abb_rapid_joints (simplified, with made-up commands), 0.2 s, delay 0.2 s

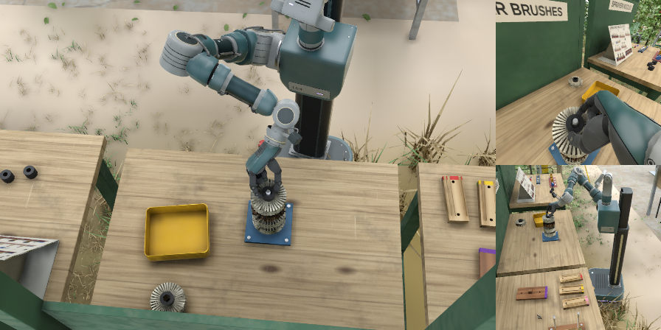R joints 131 25 -109 120 -105 84 -24, 513 13 997, 42 36 -83, 64 -76 -1, 19, tips 15 23 124, 15 72 125, 7 43 66, -9 40 58, -21 40 53. Torso joints 535. Base. Camera 1134 235 2329, -45 -20 -87, -33 94 -5
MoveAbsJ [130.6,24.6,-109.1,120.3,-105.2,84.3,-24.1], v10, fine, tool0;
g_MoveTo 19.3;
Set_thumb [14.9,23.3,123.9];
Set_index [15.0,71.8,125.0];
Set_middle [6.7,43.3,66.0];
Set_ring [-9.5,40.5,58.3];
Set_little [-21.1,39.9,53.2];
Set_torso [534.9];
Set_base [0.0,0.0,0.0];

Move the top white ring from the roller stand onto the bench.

MoveAbsJ [135.9,26.1,-103.1,114.2,-97.7,86.5,-34.9], v300, fine, tool0;
g_MoveTo 4.5;
Set_thumb [17.1,42.9,118.9];
Set_index [18.0,50.1,119.1];
Set_middle [6.7,44.3,63.1];
Set_ring [-10.0,41.5,56.9];
Set_little [-21.0,40.4,52.2];
Set_base [-0.2,0.1,0.0];
